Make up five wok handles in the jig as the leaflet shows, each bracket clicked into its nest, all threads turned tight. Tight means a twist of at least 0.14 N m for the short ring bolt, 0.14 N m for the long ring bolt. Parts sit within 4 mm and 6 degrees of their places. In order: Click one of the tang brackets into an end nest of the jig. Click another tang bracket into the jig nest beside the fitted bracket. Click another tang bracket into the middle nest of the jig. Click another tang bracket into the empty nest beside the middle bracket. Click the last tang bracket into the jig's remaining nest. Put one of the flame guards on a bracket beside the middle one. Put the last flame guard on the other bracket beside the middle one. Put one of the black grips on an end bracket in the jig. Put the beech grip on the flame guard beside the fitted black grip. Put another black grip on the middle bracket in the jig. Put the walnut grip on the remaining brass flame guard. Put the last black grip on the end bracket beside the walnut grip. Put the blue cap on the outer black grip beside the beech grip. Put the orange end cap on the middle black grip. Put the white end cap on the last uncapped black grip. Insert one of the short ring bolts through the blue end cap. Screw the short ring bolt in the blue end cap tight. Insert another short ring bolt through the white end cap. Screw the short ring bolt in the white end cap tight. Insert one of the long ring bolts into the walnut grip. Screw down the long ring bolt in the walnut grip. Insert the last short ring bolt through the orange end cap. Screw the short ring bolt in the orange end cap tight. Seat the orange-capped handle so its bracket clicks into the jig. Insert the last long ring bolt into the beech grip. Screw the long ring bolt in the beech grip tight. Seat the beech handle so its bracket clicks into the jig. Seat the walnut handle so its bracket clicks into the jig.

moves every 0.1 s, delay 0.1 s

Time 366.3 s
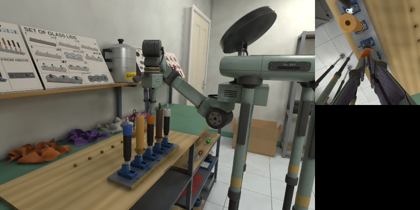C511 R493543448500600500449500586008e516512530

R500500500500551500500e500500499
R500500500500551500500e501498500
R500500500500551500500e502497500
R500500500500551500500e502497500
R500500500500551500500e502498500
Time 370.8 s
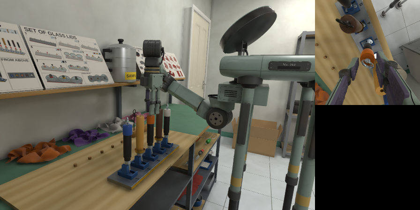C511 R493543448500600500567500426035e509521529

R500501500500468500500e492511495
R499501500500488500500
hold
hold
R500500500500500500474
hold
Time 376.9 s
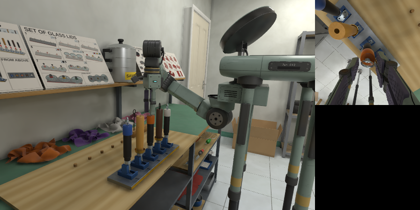C511 R493543448500600500457500590035e510520528

R500500500500445500500e500500501
R500500500500444500500e501499501
R500500500500446500500e500500500
R500500500500445500500e499502500
R500500500500445500500e500500501
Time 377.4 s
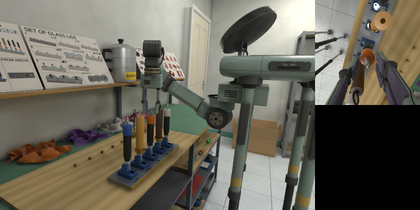C511 R493544448500600500400500509035e509521528

R500500500500445500500e501498501
R500500500500446500500e500500500
R500500500500445500500e499502499
R500500500500445500500e500500500
R500500500500446500500e501498500
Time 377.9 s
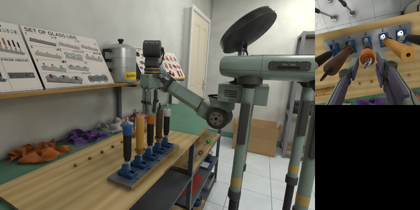C511 R493544448500600500443500418035e509521528

R500500500500445500500e500500500
R500500500500445500500e499501499
R500500500500445500500e500500500
R500500500500445500500e501498500
R500500500500446500500e497504498
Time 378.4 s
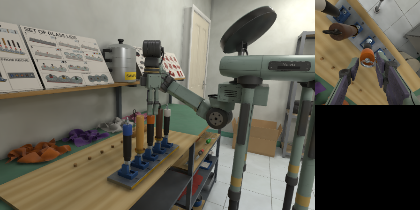C511 R493544448500600500542500409035e509521528

R500500500500449500500
R500500500500468500500e492511495
R499500500500488500500
hold
hold
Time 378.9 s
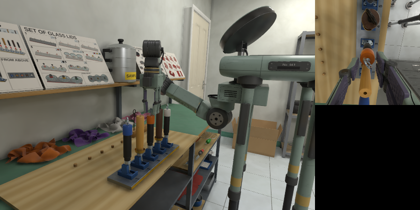C511 R493543448500600500591500458035e507525527

R500501500500501500474
hold
hold
hold
hold
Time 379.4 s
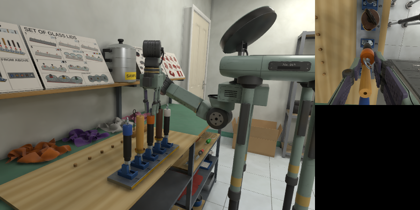C511 R493544448500600500590500457022e507525527

hold
R500500500500503500500
R500500500500521500500
R500500500500541500500
R500499500500549500500
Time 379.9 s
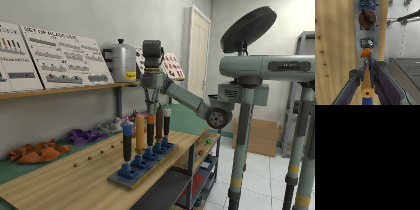C511 R493544448500600500584500445008e508523528

R500499500500551500500e521472507
R500500500500551500500e516480505
R500500500500551500500e507492502
R500500500500551500500e502499501
R500500501500552500500e499502501
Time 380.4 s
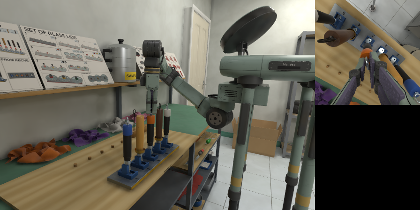C511 R493544448500600500504500400008e516512530

R500500500500551500500e499502501
R500500500500550500500e500500500
R500500500500552500500e501499500
R500500500500552500500e499502500
R500500500500552500500e502498501
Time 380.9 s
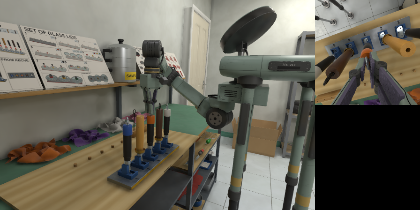C511 R493544448500600500419500441008e516512530

R500500500500551500500e504495501
R500500500500551500500e501499501
R500500500500551500500e498502500
R500500500500551500500e500500500
R500500500500551500500e501499500
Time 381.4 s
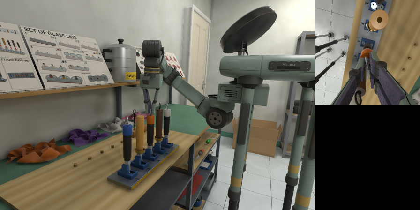C511 R493544448500600500406500535008e516512530

R500500500500552500500e499501500
R500500500500551500500e498502500
R500500500500551500500e500500500
R500500500500551500500e501499500
R500500500500551500500e499502500
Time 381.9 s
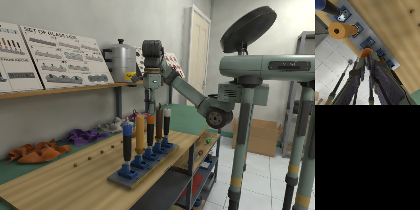C511 R493544448500600500476500597008e516512531

R500500500500552500500e499502499
R500500500500552500500e501499500
R500500500500551500500e501498500
R500500500500550500500e498501499
R500500500500552500500e505494500
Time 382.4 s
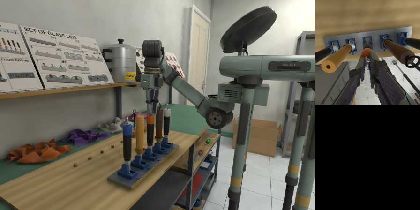C511 R493544448500600500566500575008e516512531

R500500500500551500500e513485501
R500500500500548500500e509489501
R500500500500531500500
hold
hold
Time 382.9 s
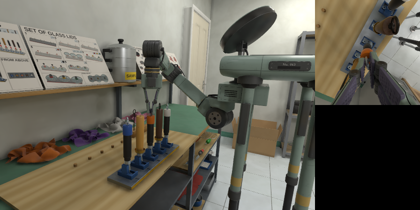C511 R493544448500600500600500500008e520508531

hold
R500500500500492500527e494507500
R500500500500483500500
R500500500500473500500
R500500500500465500500
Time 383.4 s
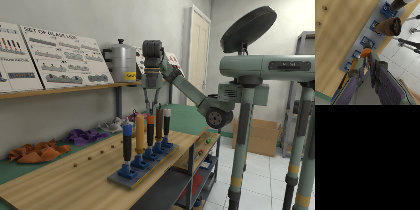C511 R493544448500600500599500511013e518510531

R500500500500456500500e480525495
R500500500500449500500
R500501500500445500500e488516494
R500501500501446500500e497504498
R500500500501446500500e499500499
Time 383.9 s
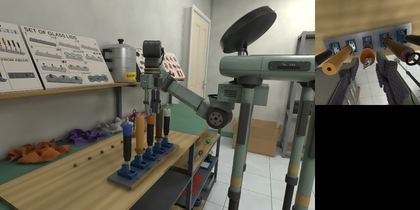C511 R493544448500600499556500583035e510521529

R500500499500445500500e499500499
R500500500500445500500e501499500
R500500500500445500500e502498501
R500499500500444500500e500500500
R500500500500445500500e499502500
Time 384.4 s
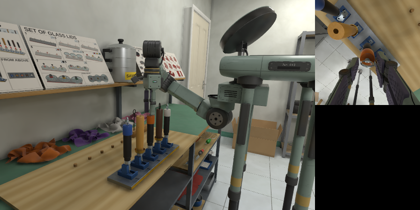C511 R493544448500600500458500591035e509521528

R500500500500444500500e500500501
R500500500500445500500e501498501
R500500500500445500500e500500500
R500500500500445500500e499502500
R500500500500445500500e501499500
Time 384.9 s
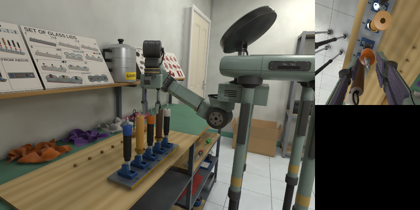C511 R493544448500600500400500508035e509521528

R500500500500446500500e502498501
R500500500500446500500e499502500
R500500500500445500500e498502499
R500500500500445500500e501499500
R500500500500445500500e502497500
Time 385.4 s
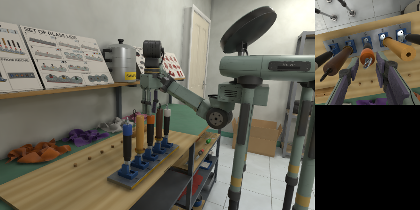C511 R493544448500600500442500418035e509521528

R500500500500444500500e500499499
R500500500500446500500e498502499
R500500500500446500500e500500500
R500500500500446500500e501498500
R500500500500445500500e497504498
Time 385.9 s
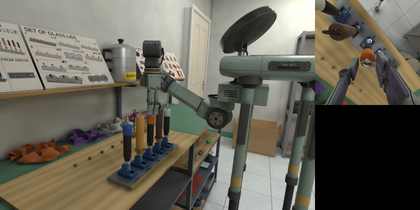C511 R493544448500600500542500409035e509521529

R500500500500449500500
R500500500500468500500
hold
hold
hold
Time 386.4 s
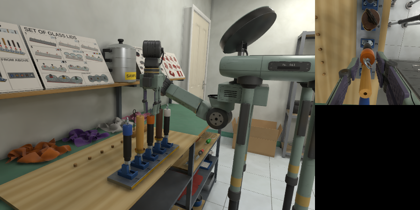C511 R493544448500600500590500457035e506526527

R500500500500500500474
hold
R500500500
hold
hold
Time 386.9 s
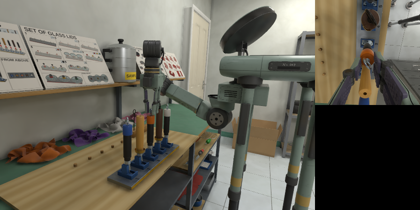C511 R493544448500600500590500457021e506526527

hold
hold
hold
R500500500500503500500
R500500500500521500500e509486505
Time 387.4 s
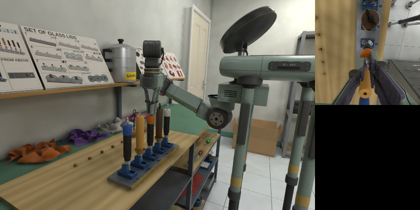C511 R493544448500600500590500457008e506526527

R500500500500541500500
R500500500500550500500
R500500500500551500500
R500500500500552500500e515482504
R500500500500552500500e508491502
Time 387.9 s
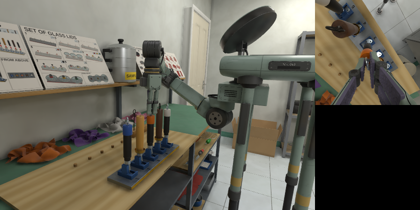C511 R493544448500600500532500405008e514515530

R500500500500552500500e503497501
R499500500500552500500e499501501
R500500500500552500500e502498501
R500500500500552500500e503497501
R500500501500551500500e501500501
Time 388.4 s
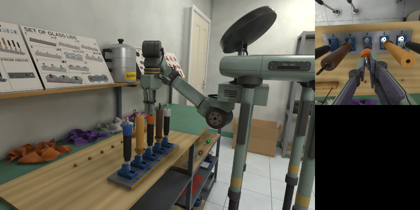C511 R493544448500600500439500420008e516512530

R500500500500552500500e499502501
R500500500500552500500e500500501
R500500500500551500500e501499501
R500500500500552500500e500501500
R500500500500551500500e499502500
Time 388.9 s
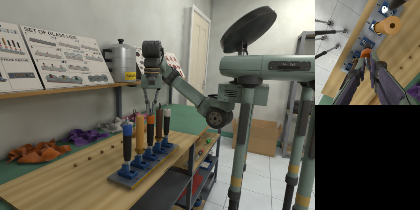C511 R493544448500600500400500506008e516512531

R500500500500551500500e500500500
R500500500500550500500e500499500
R500500500500551500500e499501500
R500500500500551500500e498502499
R500500500500551500500e500500500
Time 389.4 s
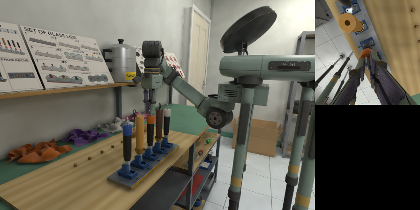C511 R493544448500600500449500586008e516512531

R500500500500551500500e501499500
R500500500500551500500e499501499
R500500500500552500500e498502499
R500500500500552500500e500500500
R500500500500551500500e501499500
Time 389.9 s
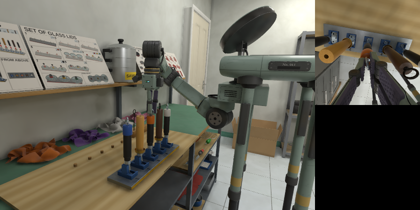C511 R493544448500600500550500586008e516513531

R500500500500552500500e499501499
R500500500500552500500e505493500
R500500500500551500500
R500500500500548500500e516481501
R500500500500529500500
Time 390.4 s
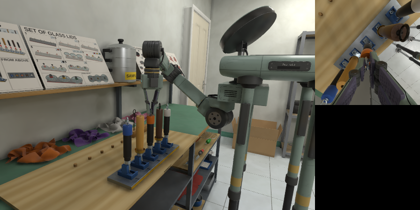C511 R493544448499600500599501516008e519508531

R500500500500510499500
hold
hold
hold
R500500500500492500526
R500500500500483500500
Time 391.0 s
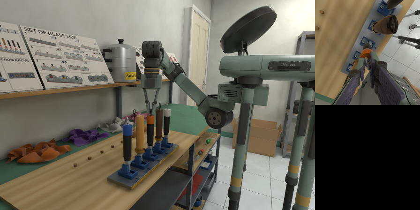C511 R493544448500600500600500499008e521506531

R500500500500474500500e486517500
R500500500500465500500
R499500500500456500500
R500500500500448500500e479527495
R500500500500446500500
